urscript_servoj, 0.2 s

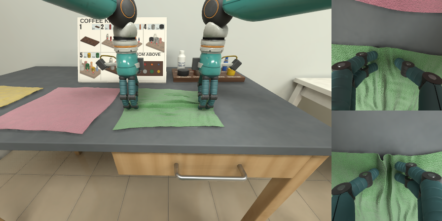R joints 84 34 -74 62 85 -82 -135, 567 -118 867, -1 0 -100, -100 1 1, 27, tips 0 -23 146, 12 21 146, -12 21 147. L joints 92 33 -89 62 -83 74 47, 567 104 868, 1 1 -100, 100 0 1, 27, tips 0 22 145, 12 -23 147, -12 -21 147. Torso joints 483. Base. Head 0 32. Camera 197 0 1062, 85 0 -52, 0 -100 0
servoj([1.4635, 0.5849, -1.2850, 1.0777, 1.4841, -1.4396, -2.3541]) # right
rq_move(201) # right
set_thumb([0.000, -0.023, 0.146]) # right
set_index([0.012, 0.021, 0.146]) # right
set_middle([-0.012, 0.021, 0.147]) # right
servoj([1.6049, 0.5771, -1.5603, 1.0792, -1.4514, 1.2919, 0.8131]) # left
rq_move(200) # left
set_thumb([0.000, 0.022, 0.145]) # left
set_index([0.012, -0.023, 0.147]) # left
set_middle([-0.012, -0.021, 0.147]) # left
set_torso([0.483])
set_base([0.000, 0.000, 0.0000])
set_head([0.0017, 0.5511])

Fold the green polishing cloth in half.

servoj([1.4632, 0.5832, -1.2858, 1.0748, 1.4836, -1.4388, -2.3555]) # right
rq_move(197) # right
set_thumb([0.000, -0.022, 0.146]) # right
set_index([0.012, 0.020, 0.148]) # right
servoj([1.6041, 0.5764, -1.5603, 1.0771, -1.4541, 1.2872, 0.8117]) # left
rq_move(206) # left
set_thumb([0.000, 0.021, 0.145]) # left
set_index([0.012, -0.018, 0.146]) # left
set_middle([-0.012, -0.019, 0.147]) # left
set_base([0.000, 0.000, 0.0003])
